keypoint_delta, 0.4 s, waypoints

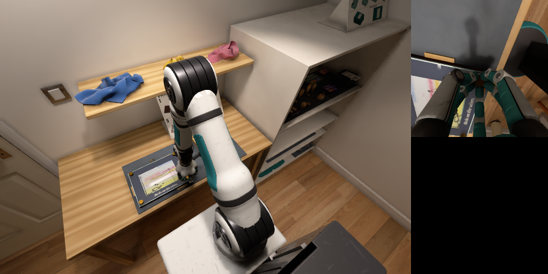R -93 865 447, 0 100 0, -17 0 -99, 17, tips 0 -17 147, 16 -6 147, 10 14 148, -9 13 148, -15 -5 148. Base. Head -32 50. Camera 911, 0 77 64, 100 0 0

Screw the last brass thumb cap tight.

R500501500511500473489500526t500521487i473510481m481476480r515477480l526507481 B500500500 E501500
